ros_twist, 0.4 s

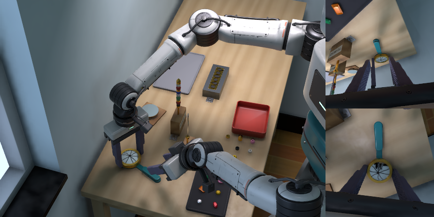R 582 -306 23, 0 0 -100, 93 36 0, 69. L 519 -189 101, 31 -60 -74, 89 46 0, 52. Base. Camera 767 704 1279, -20 -67 -72, -95 30 -2

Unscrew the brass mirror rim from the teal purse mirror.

right_twist: {linear: {x: -0.003, y: 0.017, z: 0.000}, angular: {x: -0.01, y: 0.00, z: -0.14}}
right_gripper: {position: 0.059}
left_twist: {linear: {x: 0.000, y: 0.000, z: 0.000}, angular: {x: 0.00, y: 0.00, z: 0.00}}
left_gripper: {position: 0.052}
cmd_vel: {linear: {x: 0.000, y: 0.000}, angular: {z: 0.000}}
